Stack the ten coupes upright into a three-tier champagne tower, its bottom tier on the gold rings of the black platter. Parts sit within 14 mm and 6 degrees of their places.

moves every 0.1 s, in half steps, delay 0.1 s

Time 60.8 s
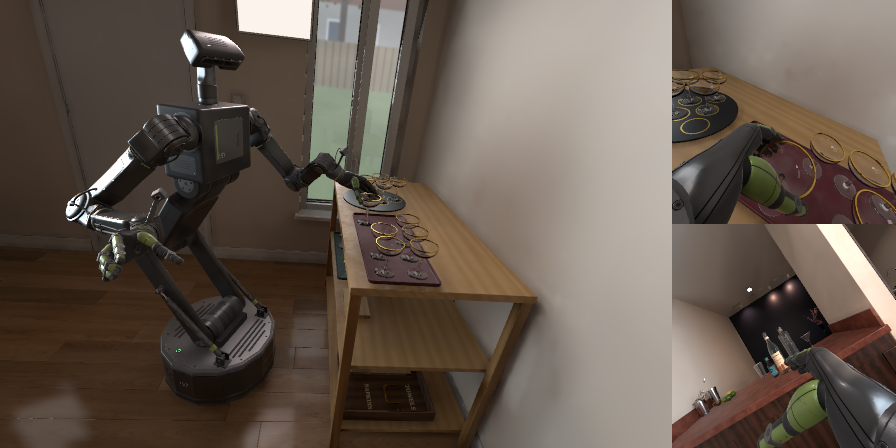C525 R419592384580512441449460423096t515488623i521606624m504606625r487607622l472604602e330609469 L544607539554564445429500430082t515502626i522402625m504408625r488410622l473410609e467614608

L465490606e457486606
L465492606500502500500
L467492608500502500500
L469494608500502500500
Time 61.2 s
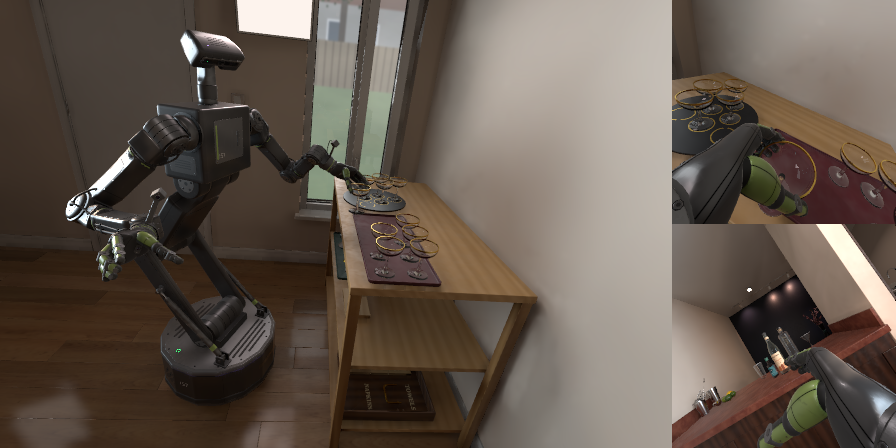C525 R419592384580512441449460423096t515488623i521606624m504606625r487607622l472604602e330609469 L536604561553564444428500431082t516502626i522402625m504408625r488410622l473410609e457611631

L471496607500502500500
L471496605e416434602
L475496605500502500500e410434584
L479498603
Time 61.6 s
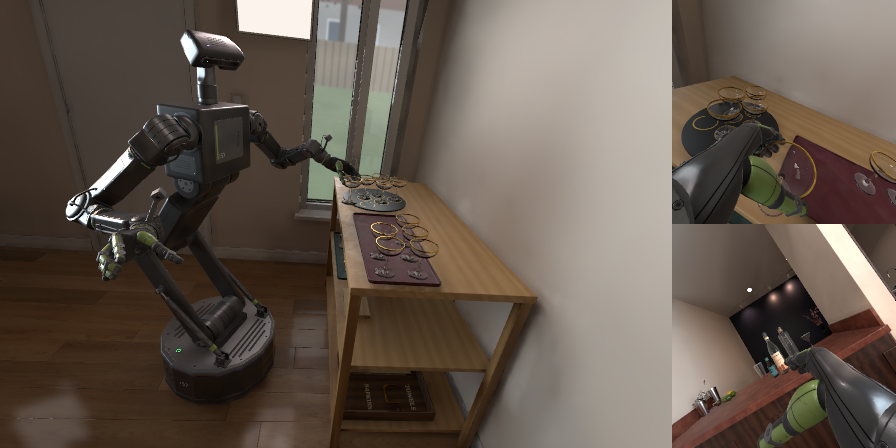C525 R419592384580512441449460423096t515488623i521606624m504606625r487607622l472604602e330609469 L529603588552564443427500432082t516502626i522402625m504408625r488410622l473410609e440600654

L481500605502502500500
L483500609502502500500
L487500613
L489500613500500500500e426476509
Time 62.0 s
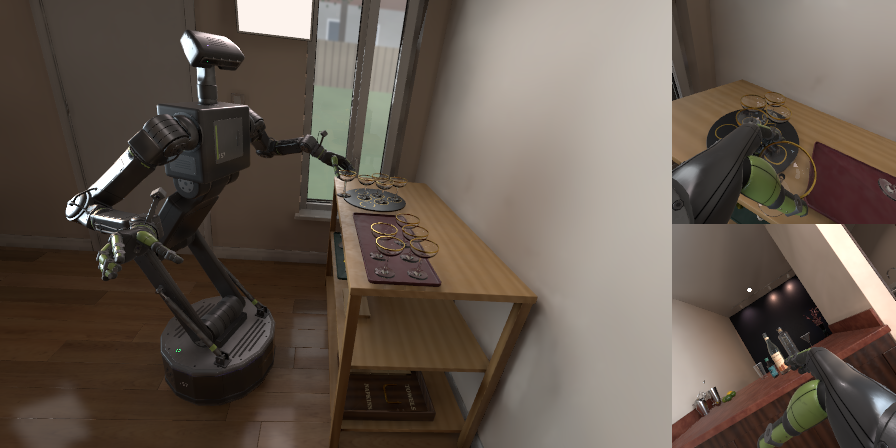C525 R418592384580512441449460424096t515488623i521606624m504606625r487607622l472604602e330609469 L524604610551564442425500434082t516502626i522402625m504408625r488410622l473410609e419593663

L495500610500502500500e443468513
L501502610t502481502i498518502e456480506
L507504610e476498497
L513506608502500500500e496512492
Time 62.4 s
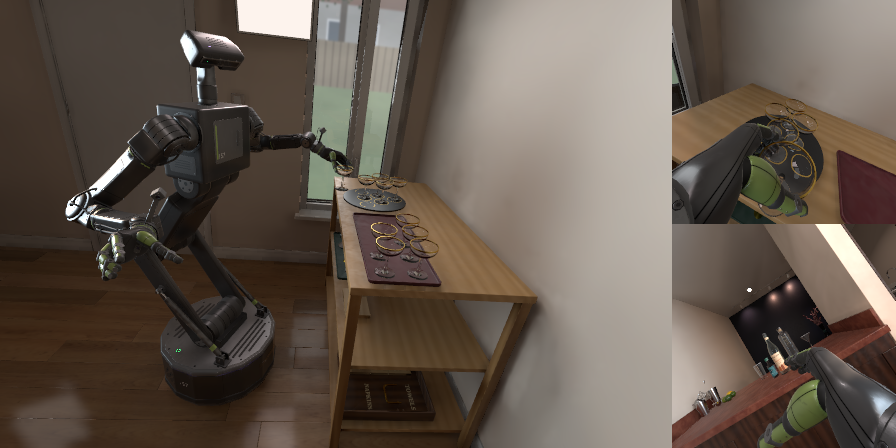C525 R418592384580512441449460424096t515488623i521606624m504606625r487607622l472604602e330609469 L522604635550564441424500435082t516502626i522402625m504408625r488410622l473410609e407588665

L525508605502502500500e514506499
L537512600t500481502i498515501e533490511
L554514590e553480516
L570516577500502500500e573480513
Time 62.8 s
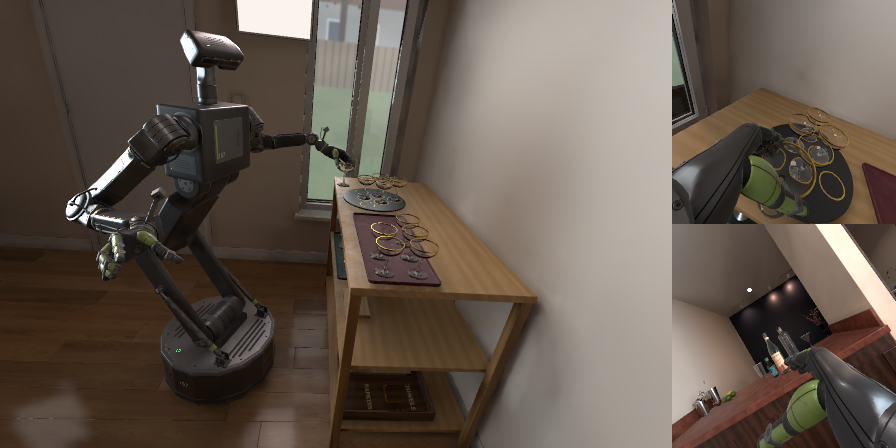C525 R418592384580512441449460424096t515488623i521606624m504606625r487607622l472604602e330609469 L527606658549564441423500436081t517502626i521404626m503408626r488410622l473410609e409588665

L580518552e582478508
L582518532e582476504
L563512513e564480501
L540506502t499481501e540486500
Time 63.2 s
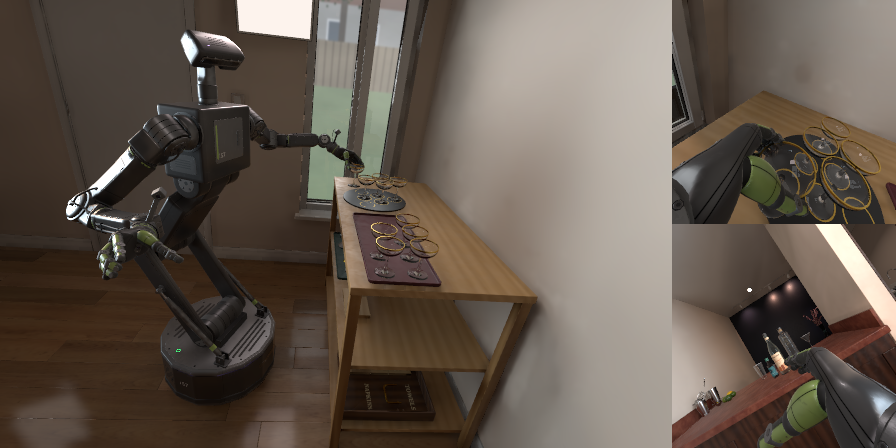C525 R419592384580512441449460424096t515488623i521606624m504606625r487607622l472604602e330609469 L543611671549564440423499437081t516502626i521404626m503408626r488410622l473410609e426583667

L520502497
hold
hold
hold
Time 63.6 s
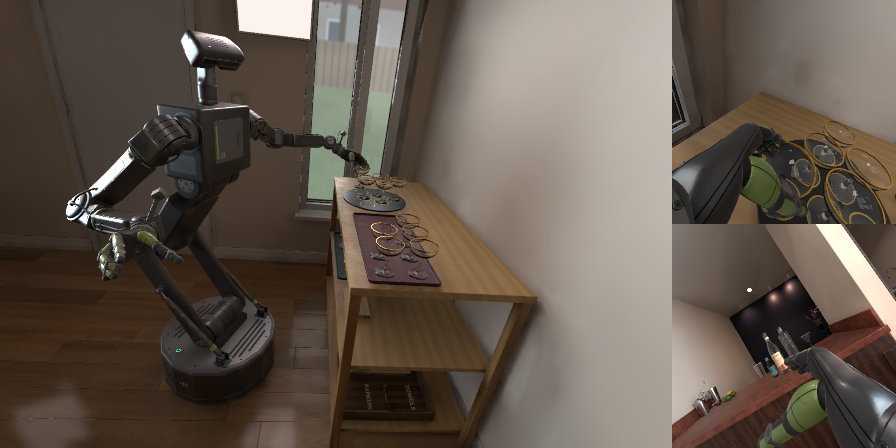C525 R418592384580512441449460424096t515488623i521606624m504606625r487607622l472604602e330609469 L548612672549564441423500436080t515501625i521405626m503408626r488410622l473410609e432581667

hold
hold
L500498494
L500496490
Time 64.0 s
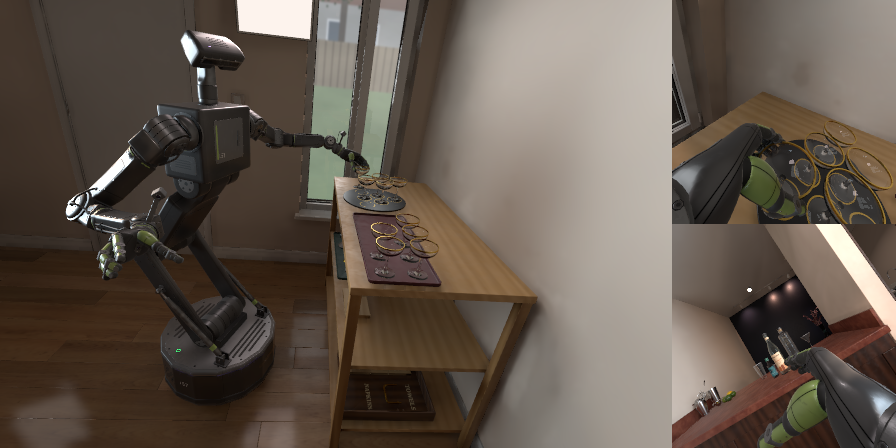C525 R418592384580512441449460424096t515488623i521606624m504606625r487607622l472604602e330609469 L548612672549564441423500436079t514501625i521405626m503408626r488410622l473410609e432581667

hold
hold
hold
L506500494502500498500
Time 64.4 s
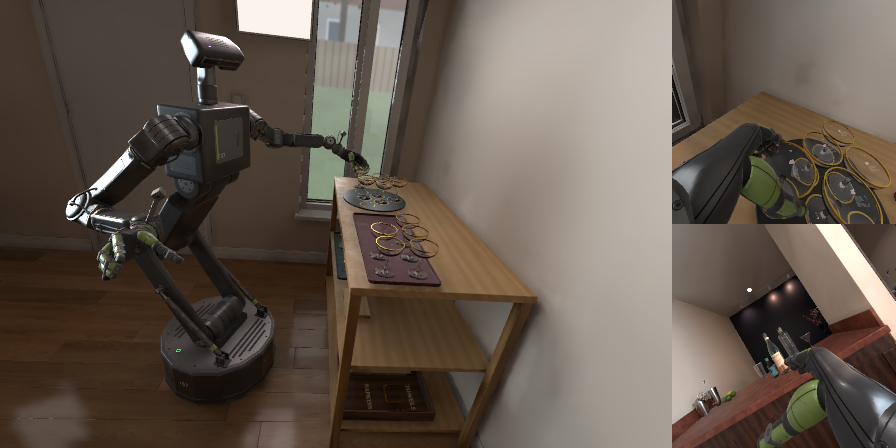C525 R418592384580512441449460424096t515488623i521606624m504606625r487607622l472604602e330609469 L548612671549564441423500436080t514501625i521405626m503408626r488410622l473410609e432581667

L509504488504500498500
L513508483508500500500
L515512481510500500500
L511516483508500500500
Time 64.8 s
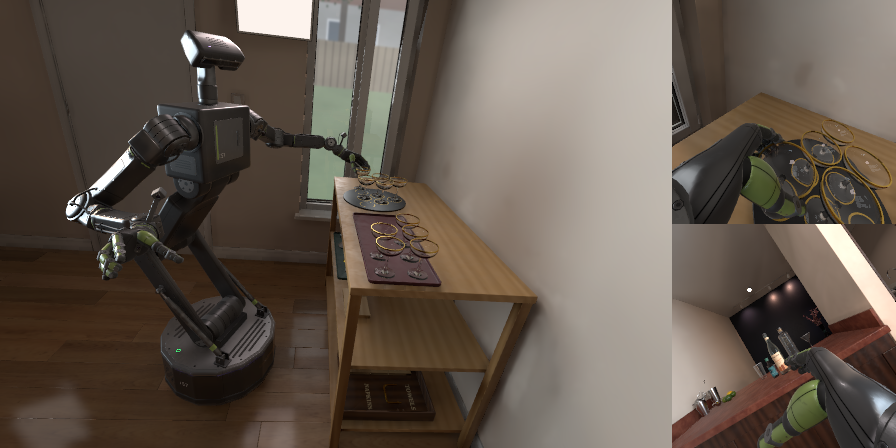C525 R418592384580512441449460424096t515488623i521606624m504606625r487607622l472604602e330609469 L550613669549565443423502436080t514501625i521405626m503408626r488410622l473410609e433581667

L508516490
L504512496
L502508498t502487502i499511501m502506500
L500506498t501496501i500504501m501502500l500499500
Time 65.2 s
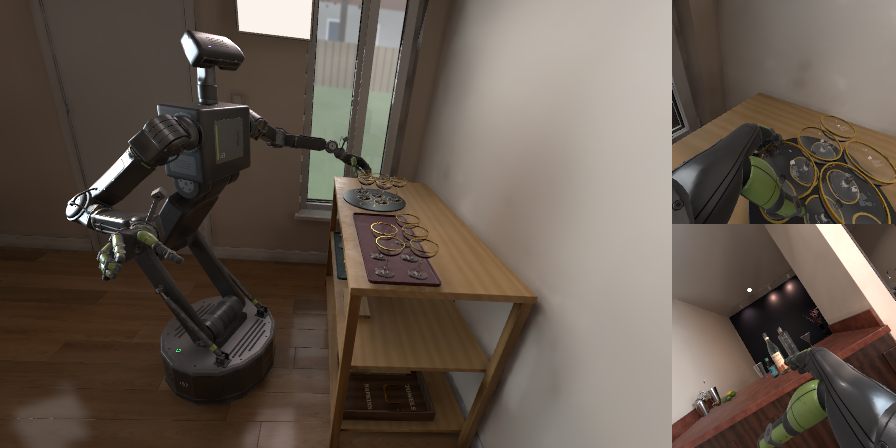C525 R419592384580512441449460424096t515488623i521606624m504606625r487607622l472604602e330609469 L552617667549567445423505437080t514501625i521405626m503408626r488410622l473410609e434581667

Lt500501500i500499500m500499500r500499500
L500504498t499502500i499497500m499496500r500496500l500497499
Lt499504500i499499501m499495500r500494500l500495498
Lt499507499i499493499m500486500r500488500l499488494
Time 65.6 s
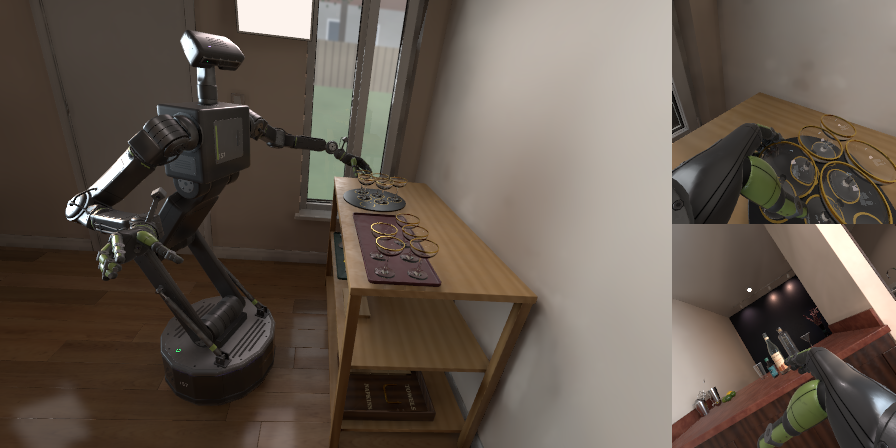C525 R418592384580512441449460424096t515488623i521606624m504606625r487607622l472604602e330609469 L552618667549567445423505437085t516505625i522402625m503407626r488409622l473409608e434581666

Lt499506498i499494498r500490500l499489495
L500504498t499505498i499495498m501492499r500492500l499491495
L500502498500500500500t500503499i499496498m501498499r500495499
Lt500501500
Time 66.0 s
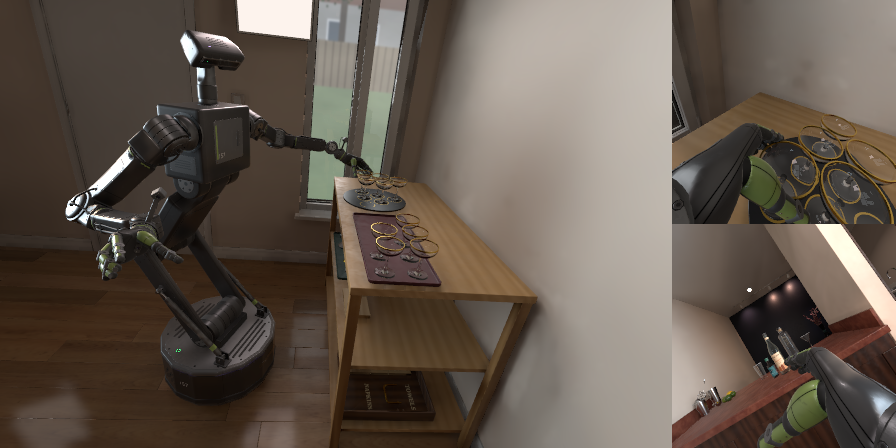C525 R418592384580512441449460424096t515488623i521606624m504606625r487607622l472604602e330609469 L552618667550567445423505436096t515512623i522395624m503394626r488397622l472399604e434581666

Lt500499501
hold
L500500498r500499500
L494492504
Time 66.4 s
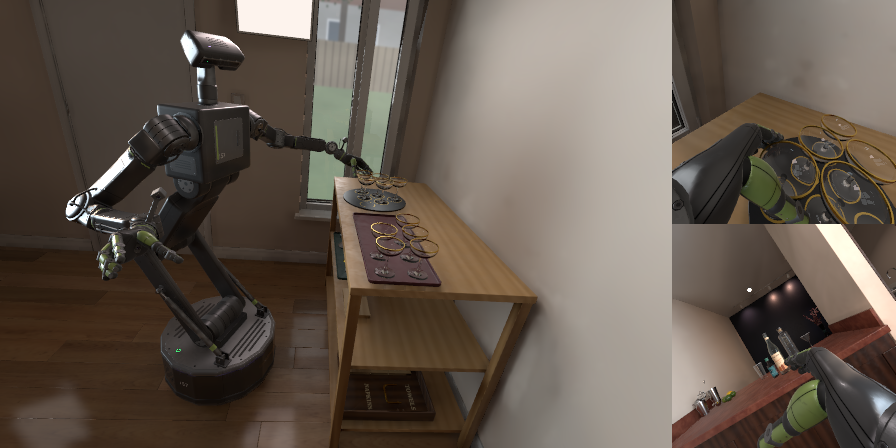C525 R418592384580512441449460424096t515488623i521606624m504606625r487607622l472604602e330609469 L551618667550567445423505437096t515512623i521394624m504394625r488394621l473399604e434581666

L487482513i498497499
L477466523
L473454529i500499499
L483454523500502500500
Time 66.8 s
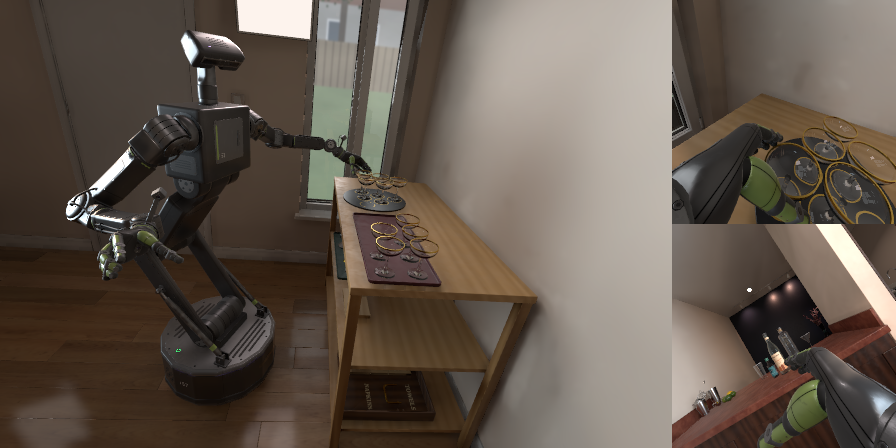C525 R419592384580512441449460424096t515488623i521606624m504606625r487607622l472604602e330609469 L549614670550567445423505436096t515512623i520393624m504394625r488393621l473399604e431581667

L502458508500504500500i501502501
L527462479500508500500e526470505
L546464452498514500500
L551472430498522500500
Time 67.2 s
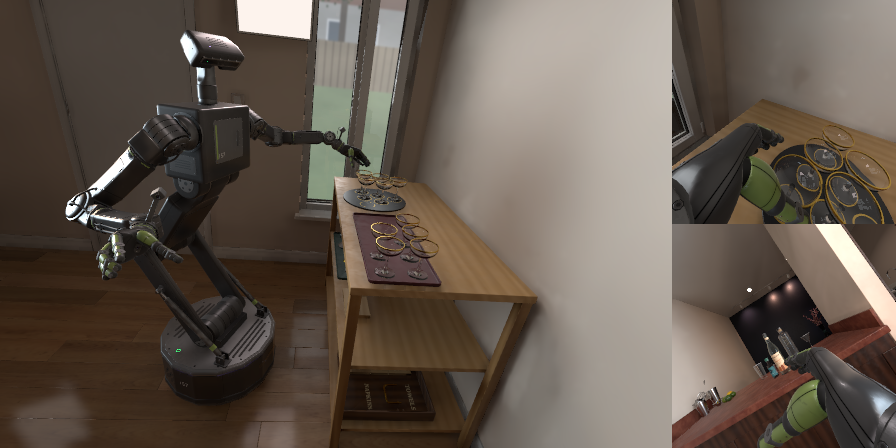C525 R418592384580512441449460424096t515488623i521606624m504606625r487607622l472604602e330609469 L548606672548567443421505439096t515512623i520396625m504394625r488393621l473399604e432578668

L546478420498528500500
L537482424498530500500
L527484433498526500500
L523488435500524500500
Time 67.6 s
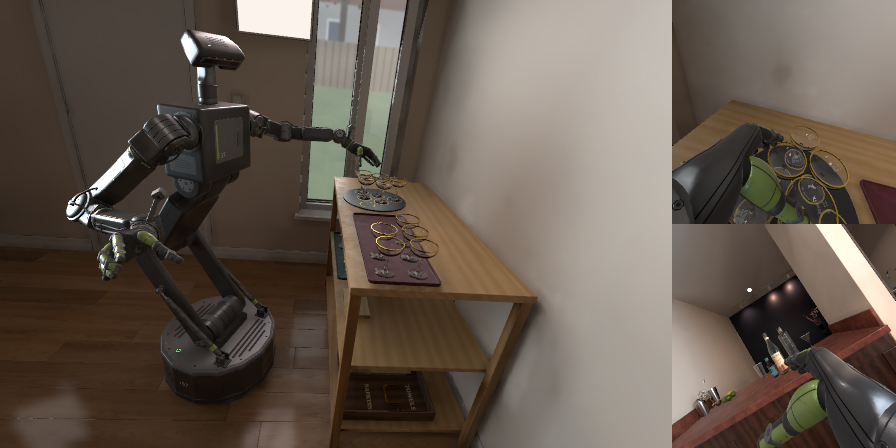C525 R419592384580512441449460424096t515488623i521606624m504606625r487607622l472604602e330609469 L558601656536566434411503455096t515512623i521395624m504394625r488393621l473399604e444572667

L521492427500526502500
L522492413498524502500
L521490399498520500500
L517490393498510500500
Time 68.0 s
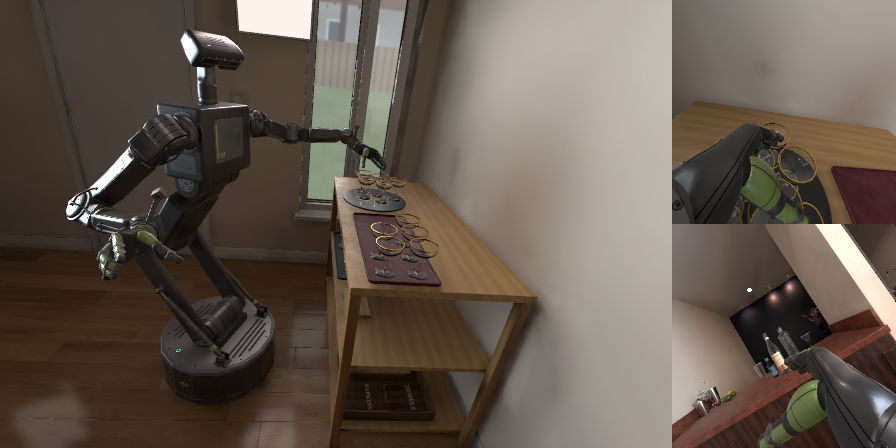C525 R418592384580512441449460424096t515488623i521606624m504606625r487607622l472604602e330609469 L561600643523566429404502471096t515512623i521395624m504394625r488393621l473399604e453574662

L513492395498500502500
L508494410498490502500
L504496422498484500500
L501496434500484500500
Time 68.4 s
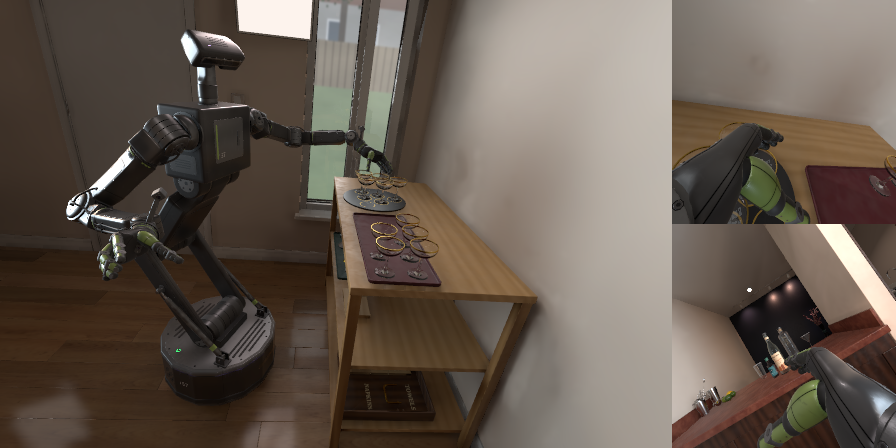C525 R419592384580512441449460424096t515488623i521606624m504606625r487607622l472604602e330609469 L565598619520565427403500474096t515512623i521395624m504394625r488393621l473398604e457576659

L501496442500484500500
L502498448498482500500
L500500448498482500500
L500498446498480500500
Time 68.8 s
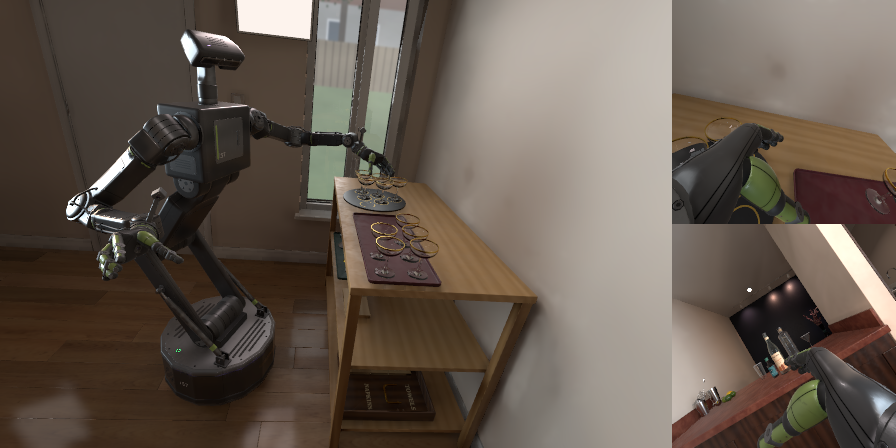C525 R419592384580512441449460424096t515488623i521606624m504606625r487607622l472604602e330609469 L566598607528565429407501464096t515512623i521395624m504394625r488393621l473398604e458577658

L499498440500478500500
L501498428500476500500
L500498416500474500500
L502496412500478500500e543546434
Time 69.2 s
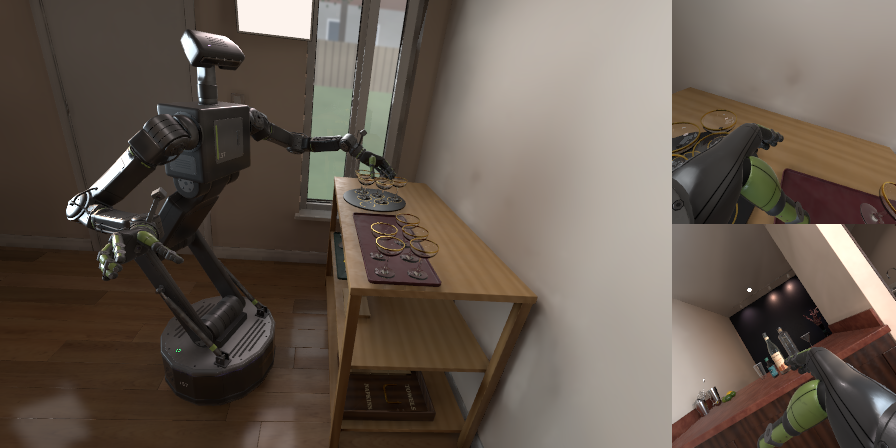C525 R419592384580512441449460424096t515488623i521606624m504606625r487607622l472604602e330609469 L566598593540564435414500448096t515512623i521395624m504394625r488393621l472398604e463584652

L502496416500484500500e541534436
L501498438500490500500
L500500462
L499500484
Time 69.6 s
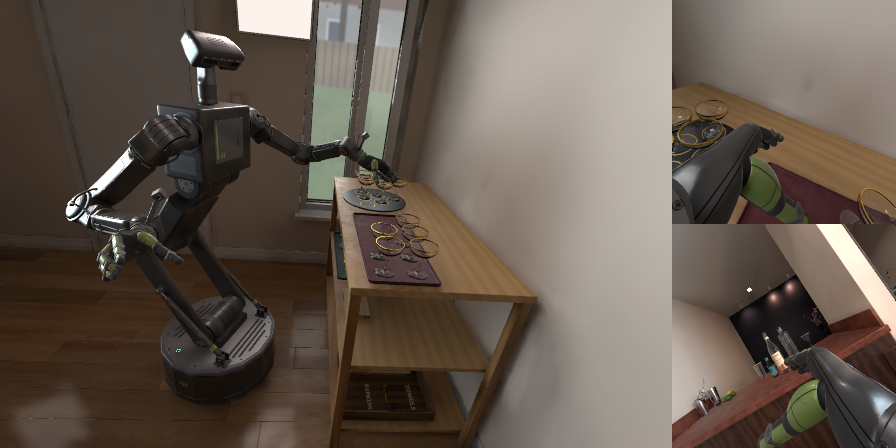C525 R419592384580512441449460423096t515488623i521606624m504606625r487607622l472604602e330609469 L566597576548564440422500438096t515512623i521395624m504394625r488393621l472398603e471592638

L500498496
hold
hold
hold
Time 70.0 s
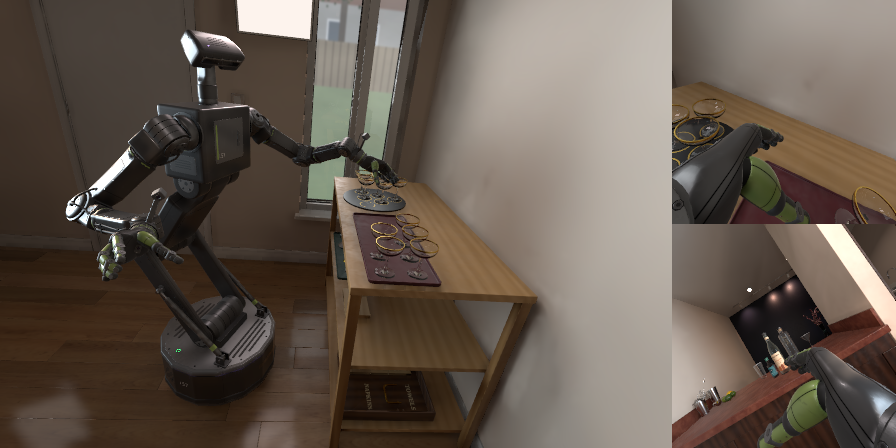C525 R419592384580512441449460423096t515488623i521606624m504606625r487607622l472604602e330609469 L567597573548564440422500438096t515512623i521395624m504394625r488393621l472398603e472593636

hold
L498500502
L498500504
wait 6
B502496500
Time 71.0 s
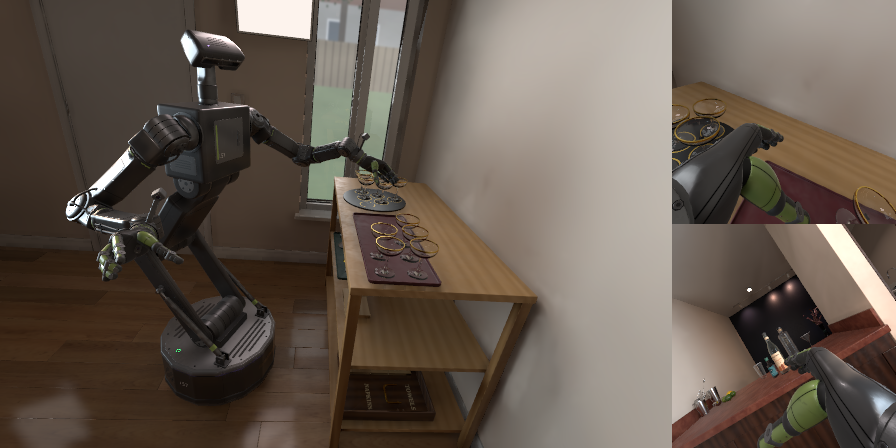C525 R419592384580512441449460424096t515488623i521606624m504606625r487607622l472604602e330609469 L566598574548564440422500438096t515512623i521395624m504394625r488393621l472397603e471593637

B506485501
L500498498 B511470501
B516457501
B519449502
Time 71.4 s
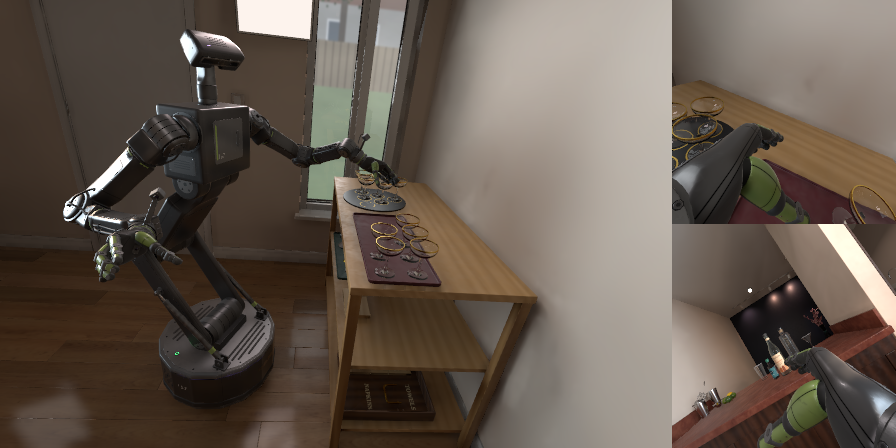C525 R419591379580512441449460424096t515488623i521606624m504606625r487607622l472604602e330609463 L567598570548564440422500437096t515512623i521395624m504394625r488393621l472397603e472593630

L502498490500500500500 B520447502
B519451502
B515460501
B510473501
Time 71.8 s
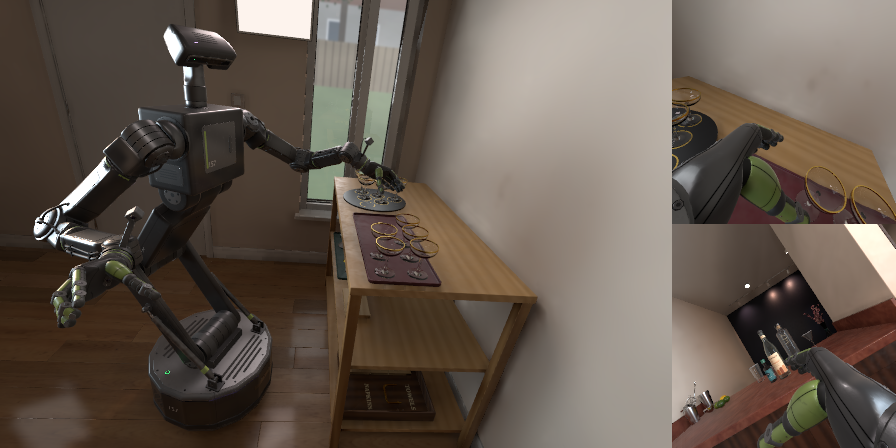C525 R421593353580512442450461423096t515488623i521606624m504606625r487607622l472604602e331609439 L567597544548564441422500437096t515512623i521395624m504394625r488393621l472397603e472593607

B505488501
hold
hold
hold
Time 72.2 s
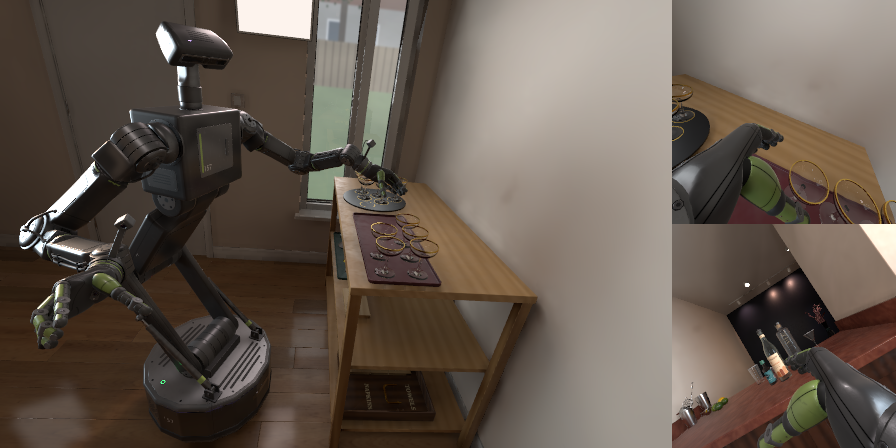C525 R422592346580512442450460423096t515488623i521606624m504606625r487607622l472604602e332609431 L568597537549564441423500437096t515512623i521395624m504394625r488393621l472397603e472593600

hold
hold
hold
hold
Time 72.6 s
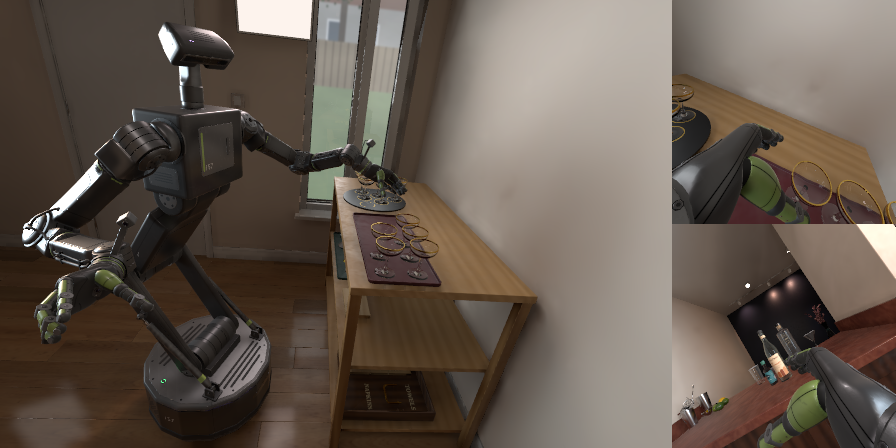C525 R422592347580512442450460423096t515488623i521606624m504606625r487607622l472604602e332609431 L568598538548564440422500437096t515512623i521395624m504394625r488393621l472397603e472593600

hold
hold
hold
hold
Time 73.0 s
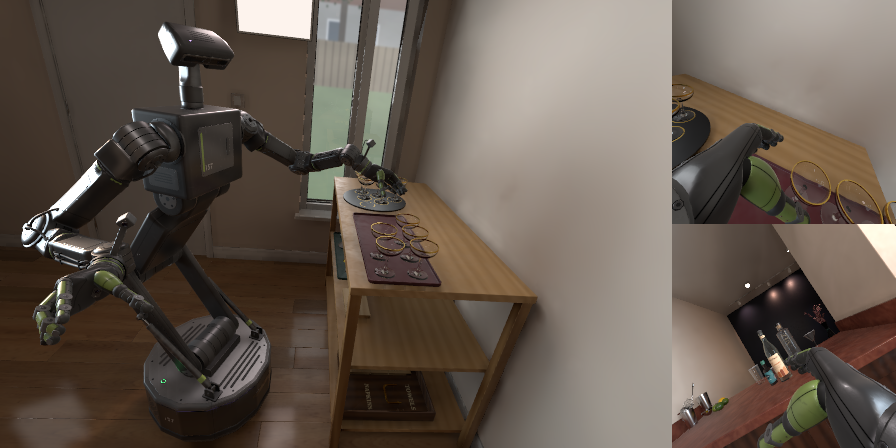C525 R422592347580512442450460423096t515488623i521606624m504606625r487607622l472604602e332609431 L568598538548564440422500437096t515512623i521395624m504394625r488393621l472397603e472593600

hold
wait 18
L502506498
L504514496
L508524494
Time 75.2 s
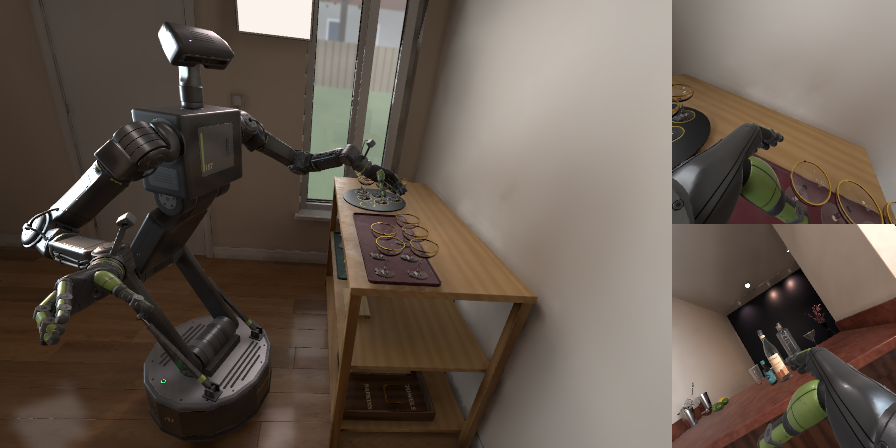C525 R422592347580512442450460423096t515488623i521606624m504606625r487607622l472604602e332609431 L568598538549564440422500437096t515512623i521395624m504394625r488393621l472397603e472593600

L510532494
L510528494
L506518496
L502508498
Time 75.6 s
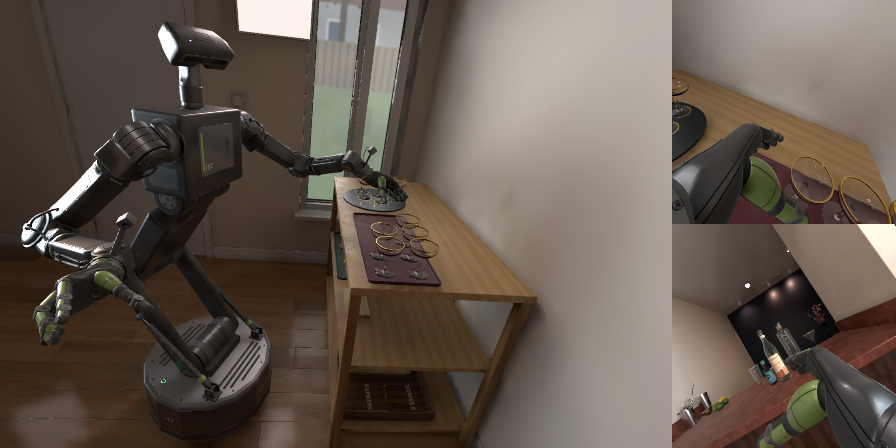C525 R422592346580512442450460423096t515488623i521606624m504606625r487607622l472604602e332609431 L570604536548564440422500437096t515512623i521395624m504394625r488393621l472397603e472596598

hold
hold
hold
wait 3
Le495522482
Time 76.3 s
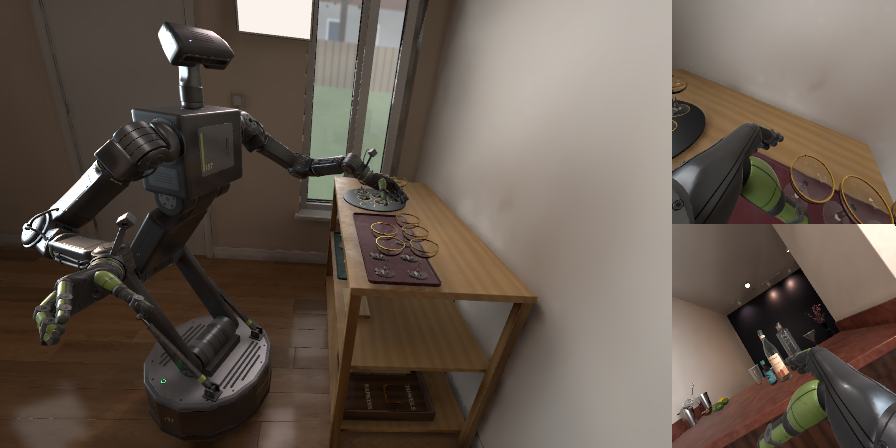C525 R422592346580512442450460423096t515488623i521606624m504606625r487607622l472604602e332609431 L570605536548564440422500437096t515512623i521395624m504394625r488393621l472397603e472596597

Le488542466
L500500500e486548457
Le488546452
Le488544449
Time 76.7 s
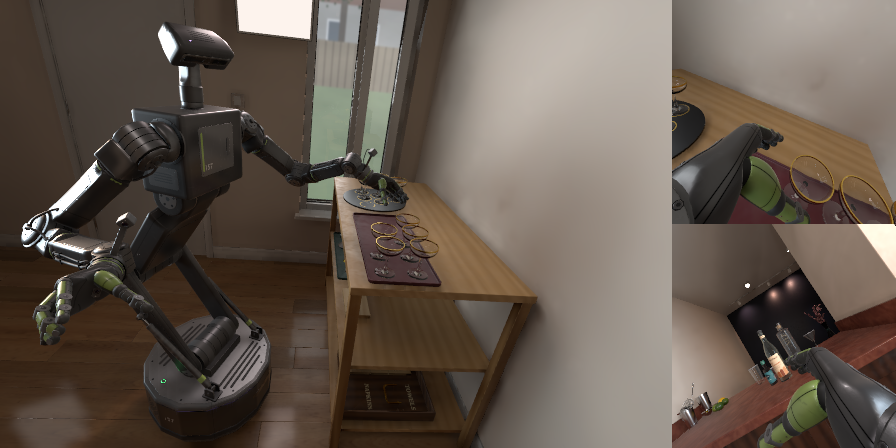C525 R422592346580512442450460423096t515488623i521606624m504606625r487607622l472604602e332609431 L570605536548564440422500437096t515512623i521395624m504394625r488393621l472397603e470603591

Le487540445
hold
Le495512482
hold
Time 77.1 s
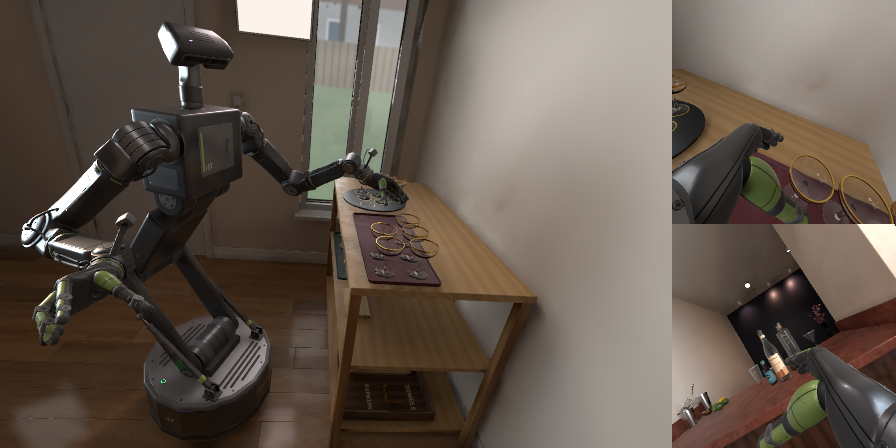C525 R422592346580512442450460423096t515488623i521606624m504606625r487607622l472604602e332609431 L570605536548564440422500437096t515512623i521395624m504394625r488393621l472397603e468611581

hold
hold
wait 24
L504504494
L509510486
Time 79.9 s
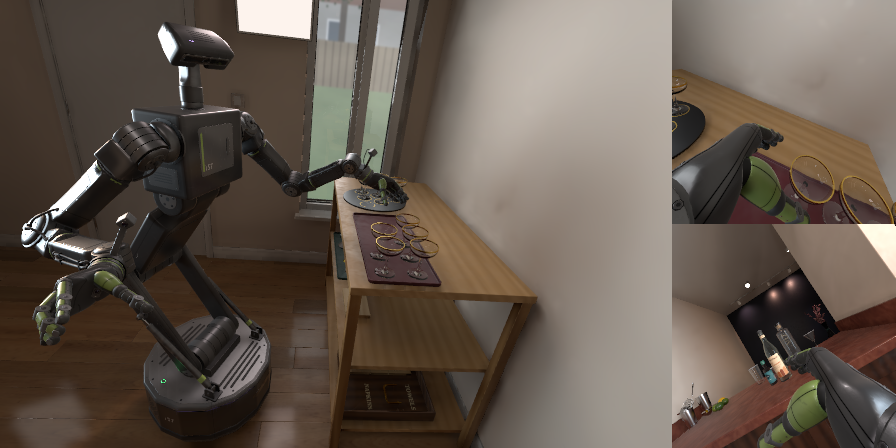C525 R422592346580512442450460423096t515488623i521606624m504606625r487607622l472604602e332609431 L570605536548564440422500437096t515512623i521395624m504394625r488393621l472397603e468611580

L519522473
L526532465
L530538461
L530536465
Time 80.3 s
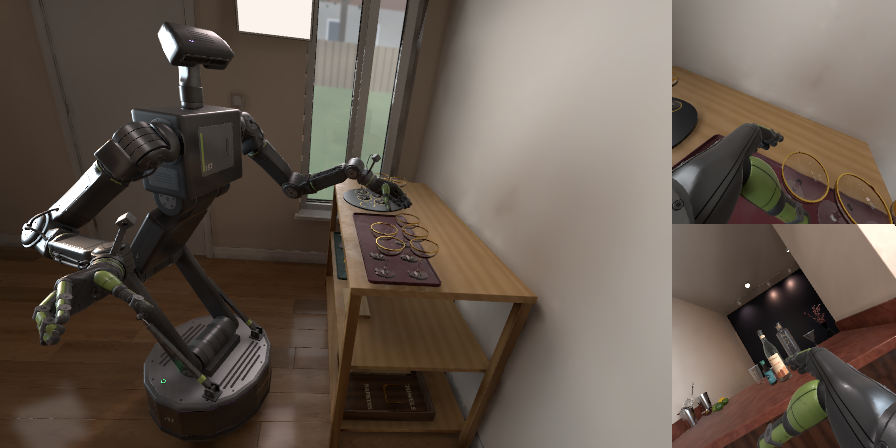C525 R422592346580512442450460423096t515488623i521606624m504606625r487607622l472604602e332609431 L574610530548564440422500437096t515512623i521395624m504394625r488393621l472397603e469612575

L525530471
L519524477
L513516485
L508512490t500490501i500505501m500505500r500506500l500504502
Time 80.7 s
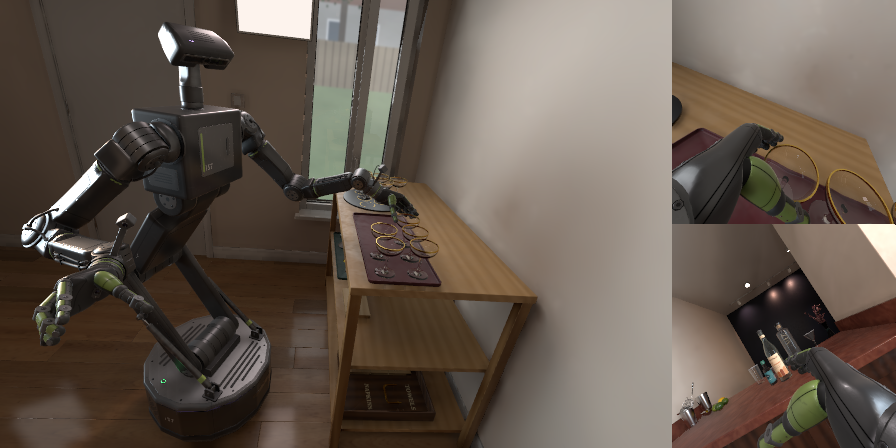C525 R422592346580512442450460423096t515488623i521606624m504606625r487607622l472604602e332609431 L580617524548564440422500437096t515512623i521395624m504394625r488393621l472397603e472611568

L504506496
L502502498t500491501i500507501m500505500r500506500l500504502
Lt500498500i501500500m500505500r500506500l500505502
Li500499500m500505500r500506500l500505502
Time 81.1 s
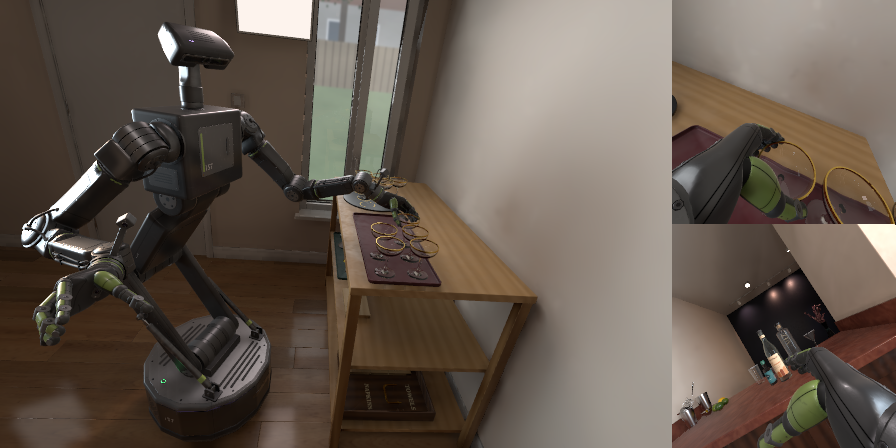C525 R422592346580512442450460423096t515488623i521606624m504606625r487607622l472604602e332609431 L581619522548564441422500437089t515503624i521400625m504398625r488399621l473403606e472611566

Lm500505500r500506500l500505502
Lm500505500r500506500l499506501
Lm500505500r500506500l499504500
Lm500505500r500506500l499503500
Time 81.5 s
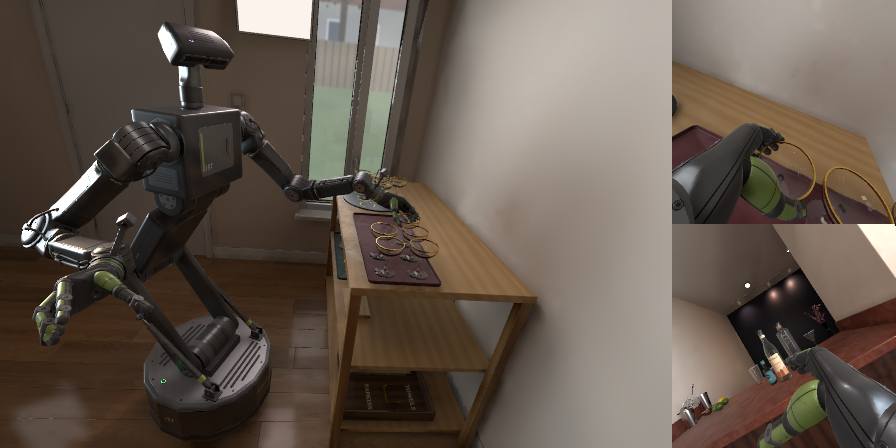C525 R422592346580512442450460423096t515488623i521606624m504606625r487607622l472604602e332609431 L581619522548564441422500437088t515504624i521398625m504404625r488405621l473410609e472611566

Lm500505500r500506500l499499499
Lm500505500r500506500l499497498
Lt500488501i500506501m500502500r500497500l499490497
Lt501478501i500511502m500504500
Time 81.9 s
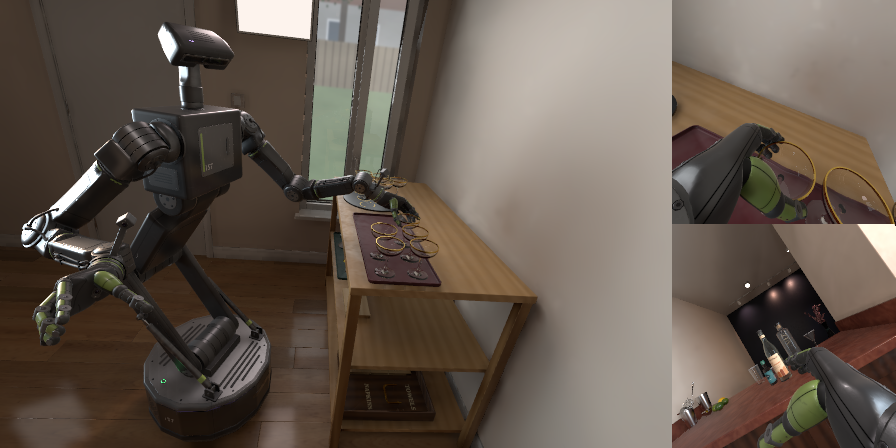C525 R422592346580512442450460423096t515488623i521606624m504606625r487607622l472604602e332609431 L581619522548564441422500437085t515504624i521398625m504408625r488414621l473418611e472611566

Lt501470500i500514503m500506500
Lm500508500
L500498502t501473499i499514502m501510499r500501500
L498490506498498500500i499516502l500498499
